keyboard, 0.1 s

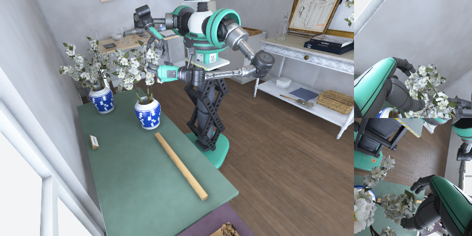R -155 329 1064, -30 88 -37, 95 32 -2, 68, tips 15 5 124, 23 89 126, 7 88 125, -10 40 66, -22 39 59. L -118 312 853, -46 2 89, 88 10 45, 68, tips 15 -5 125, 24 -88 125, 6 -88 125, -10 -41 66, -22 -39 59. Base. Camera 1591, -5 60 80, 100 9 0

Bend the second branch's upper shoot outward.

R> x7 thumb 0 2 0 index 0 -2 0 middle 0 -2 0
